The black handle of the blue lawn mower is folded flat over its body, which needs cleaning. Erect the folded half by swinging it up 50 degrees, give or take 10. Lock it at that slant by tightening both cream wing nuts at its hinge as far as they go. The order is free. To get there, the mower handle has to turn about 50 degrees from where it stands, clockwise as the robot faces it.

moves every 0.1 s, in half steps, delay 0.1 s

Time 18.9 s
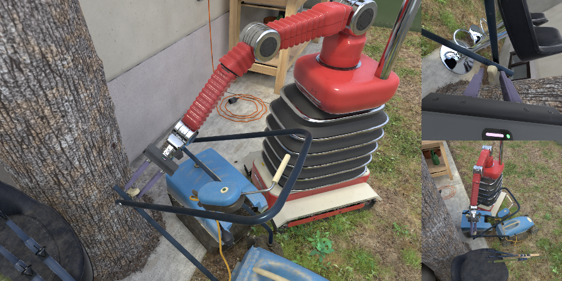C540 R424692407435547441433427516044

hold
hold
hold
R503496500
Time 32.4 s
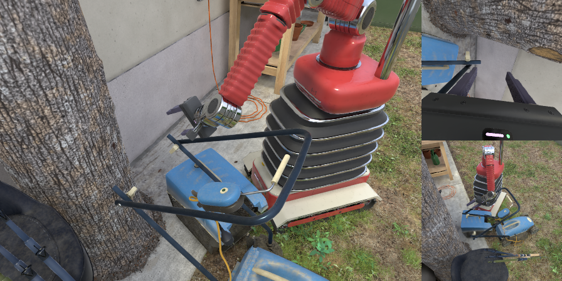C540 R463650453443557560449419529080

hold
hold
hold
hold
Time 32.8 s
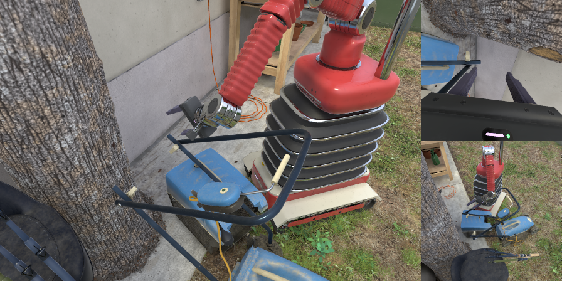C540 R463650453443557560449419529080

done
